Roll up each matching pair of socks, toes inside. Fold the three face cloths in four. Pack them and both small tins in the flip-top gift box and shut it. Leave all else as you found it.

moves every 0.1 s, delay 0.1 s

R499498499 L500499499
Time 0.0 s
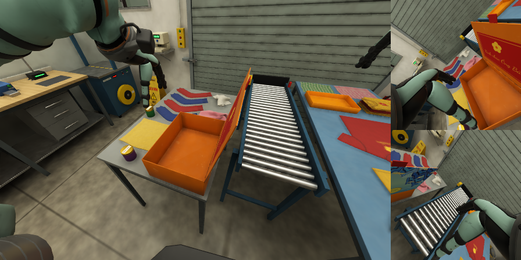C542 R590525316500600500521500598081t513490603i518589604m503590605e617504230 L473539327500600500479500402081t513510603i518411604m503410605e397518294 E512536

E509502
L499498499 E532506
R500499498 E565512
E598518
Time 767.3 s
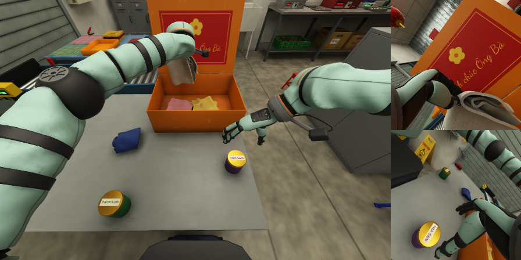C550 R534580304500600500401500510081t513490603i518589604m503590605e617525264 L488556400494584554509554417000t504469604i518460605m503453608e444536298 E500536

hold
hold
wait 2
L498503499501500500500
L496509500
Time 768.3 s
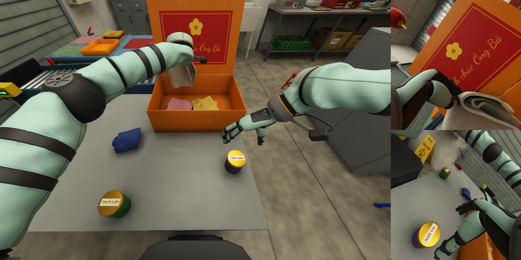C550 R534580304500600500401500510081t513489603i518589604m503590605e617525264 L486561401494582556509557418000t504469604i518460605m503453608e443539299 E500536

L494517502503500500500e503509501
L494516502
L496514501502500500500
L497514500
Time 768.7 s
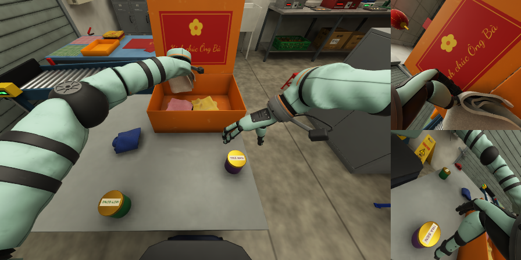C550 R534580304500600500401500510081t513489603i518589604m503590605e617525264 L484570403493581559509559420000t504469604i518460605m503452608e443543299 E500536

L497512500501500500500
L497511499501500500500
L498510498
L499510498501500500500
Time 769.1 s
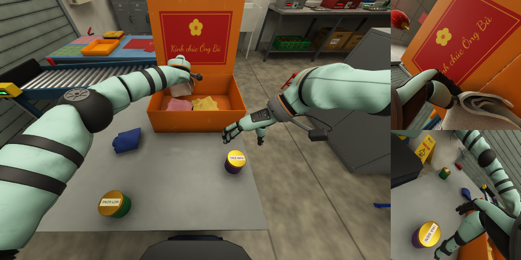C550 R534580304500600500401500510081t513489603i518589604m503590605e617525264 L483576404493580560509561421000t504469604i518460605m503452608e443547299 E500536

L499510498
L498509498501500500500
L498506498
L498504498
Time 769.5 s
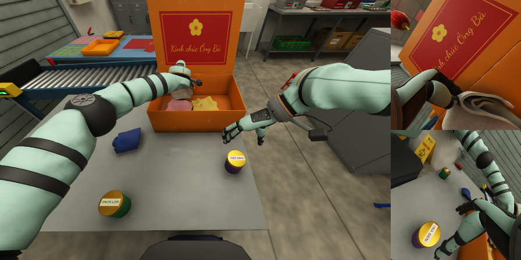C550 R534580304500600500401500510081t513489603i518589604m503590605e617525264 L483580404493579561509561421000t504469604i518460605m503452608e444550299 E500536

L498503496499500500500
L498502494498500500500
L498501491497500499500
L498500489495500499500
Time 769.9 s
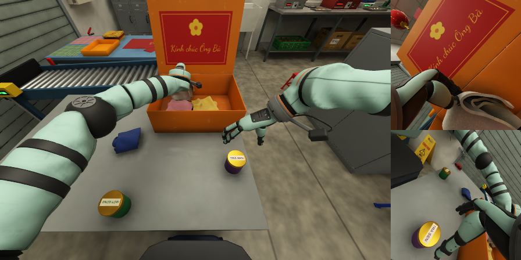C550 R534580304499600500401500510081t513489603i518589604m503590605e617525264 L483583403493580560509560421000t504469604i518460605m503452608e443551299 E500536

L499500488494500499500
L499500489494500499500
L499500489495500500500
L499500489495500500500
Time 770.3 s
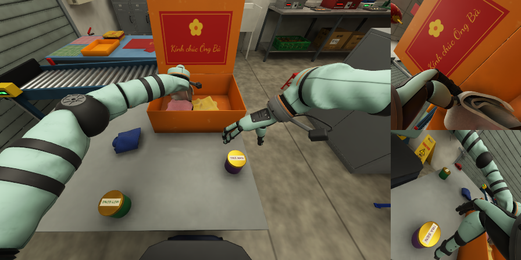C550 R534580304500600500401500510081t513489603i518589604m503590605e617525264 L483584399494584553509554416000t504469604i518460605m503453608e439550299 E500536

L499501489494500499500e497495500
L499501489494500499500
L498500490495500499500
L498500490495500499500
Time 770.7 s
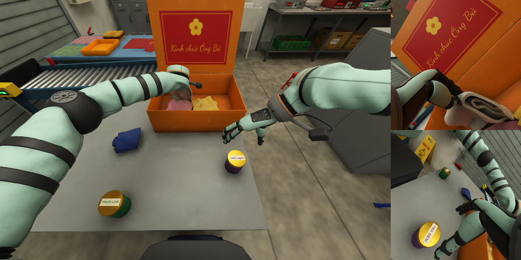C550 R534580304500600500401500510081t513489603i518589604m503590605e617525264 L483585395495588546510547412000t504469604i518460605m503453608e436548299 E500536

L499500490495500499500
L499500492495500500500
L499500493496500500500
L499499494497500500500
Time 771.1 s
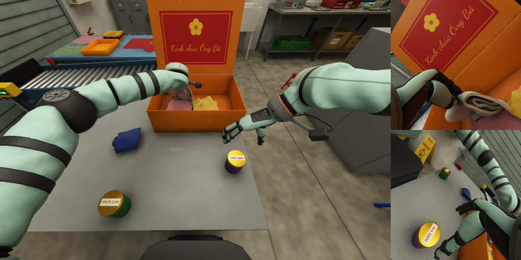C550 R534580304500600500401500510081t513489603i518589604m503590605e617525264 L483586391495592540510540409000t504469604i518460605m503453608e434547299 E500536

L499499496
hold
hold
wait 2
L499499496498500499500
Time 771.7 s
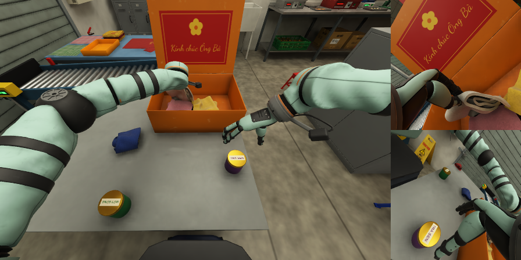C550 R534580304500600500401500510081t513489603i518589604m503590605e617525264 L483587390495593537510538408000t504469604i518460605m503453608e433547299 E500536

L499500494497500499500
L499500492496500500500
L499501491495500500500
L499501490495500499500
